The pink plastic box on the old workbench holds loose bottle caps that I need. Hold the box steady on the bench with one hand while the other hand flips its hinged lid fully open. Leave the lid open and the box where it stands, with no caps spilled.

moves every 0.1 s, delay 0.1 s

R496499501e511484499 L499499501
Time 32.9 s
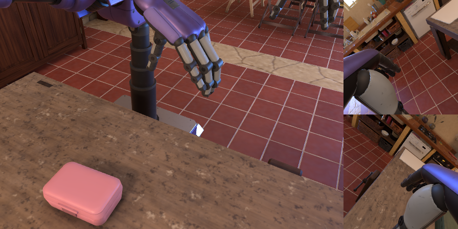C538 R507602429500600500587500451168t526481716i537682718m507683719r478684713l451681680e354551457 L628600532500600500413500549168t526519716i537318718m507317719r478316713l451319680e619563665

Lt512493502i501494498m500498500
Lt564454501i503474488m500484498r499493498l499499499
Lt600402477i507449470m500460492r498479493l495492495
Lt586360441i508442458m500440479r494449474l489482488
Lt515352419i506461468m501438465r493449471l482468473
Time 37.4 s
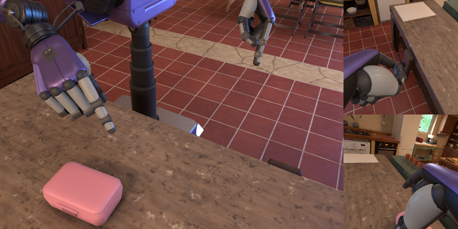C538 R451623409549587496528480406122t526481716i527682717m511576630r482570616l463568605e310536518 L559615500444579473423462551000t557363665i549314717m509430612r483434603l462434596e609593643

R461516488504513494500 L455513481493500512500i501493496e498510499
R462517488503513494500 L457514481494499512500i501493496e498507498
R462518489503514494500 L457515481494498512500i501493496e499505499
R462519489504514493500 L457515481493498512500i501493496e501498501
R463519489503513493500 L458516481493498512500i501493496e501491500
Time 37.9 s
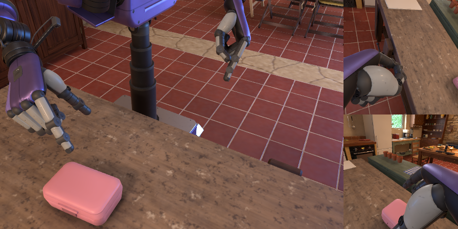C538 R431632403560579487500483401122t526481716i527682717m511576630r482570616l463568605e300554531 L532622488429561466432451555000t557364665i549314717m509430612r483434603l462434596e607596640

R464521489503513493500 L459516482493498512500i501493496e499489497
R465523490504513493500 L459519483494498511500i501493496e497491495
R467524491504513493500 L461521483494498511500i501493496e494493491
R471527492503513494500e498546499 L463524484494498510500i501493496e492511490
R478526494503512494500e501523492 L469524487495498509500i501493496e490530491
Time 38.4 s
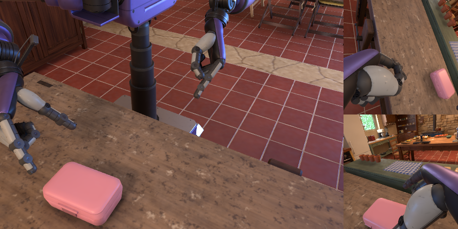C538 R412644396568569475473491404122t526481716i527682717m511576630r482570616l463568605e294579544 L508632477417539460444443560000t557364665i550314717m509430612r483434603l462434596e605589636

R487522497502509496500e502508486 L481522492496498507500i501493496e493534496
R494515499501506498500e503506482 L491517496497498504500i501493496
Re502506483 L497510500499498502500i501493496
R498500500501501501500 Li501493496
Li501493496
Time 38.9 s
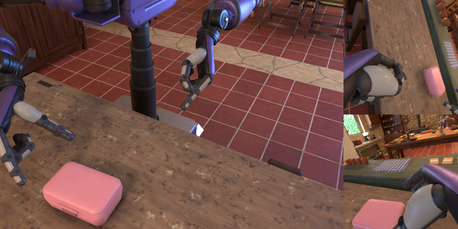C538 R407653394570564468461495408122t526481716i527682717m511576630r482570616l463568605e294586546 L500640473414528457449441562000t557364666i550314717m509430612r483434603l462434596e601601634

R500500501 Li501493496
Li501493496
Li501493496
Li501493496
Li501493496
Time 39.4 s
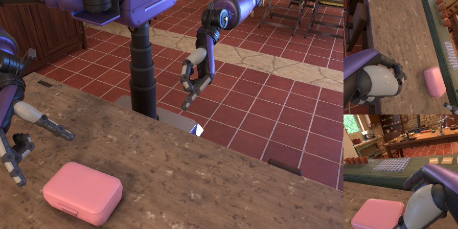C538 R407653395569565468461496408122t526481716i527682717m511576630r482570616l463568605e294585546 L500640473415529457448441562000t557364666i550314717m509430612r483434603l462434596e601601634

Li501493496
Li501493496
Li501493496
Li501493496
Li501493496
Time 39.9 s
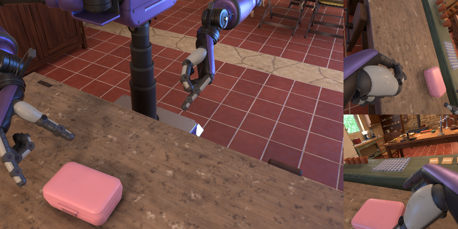C538 R407653395569565468462496408122t526481716i527682717m511576630r482570616l463568605e294585546 L500640473415529457448441562000t557364666i550314717m509430612r483434603l462434596e601601634

Li501493496
Li501493496
Li501493496
Li501493496
Li501493496
